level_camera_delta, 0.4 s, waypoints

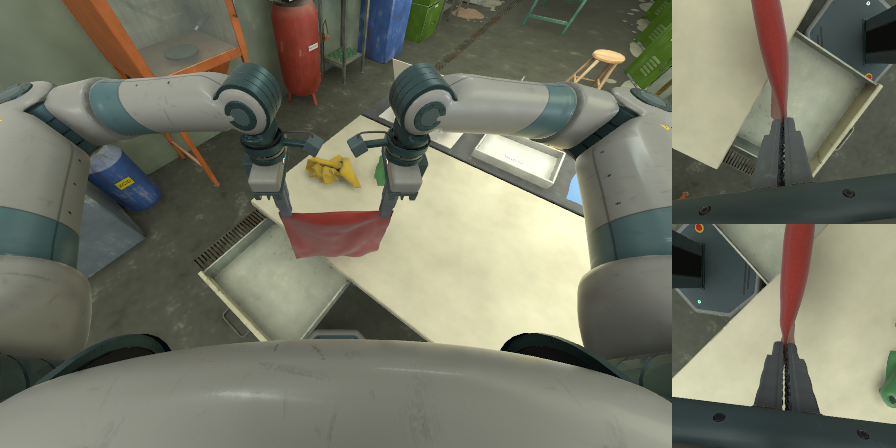R 116 432 307, 0 100 0, 0 0 100, 4. L -118 431 307, 0 100 0, 0 0 -100, 3. Base. Head 0 58. Camera 1558, 0 85 53, 100 0 0

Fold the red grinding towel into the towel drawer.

R500500500500500500496 L500500500500500500498 B504443647
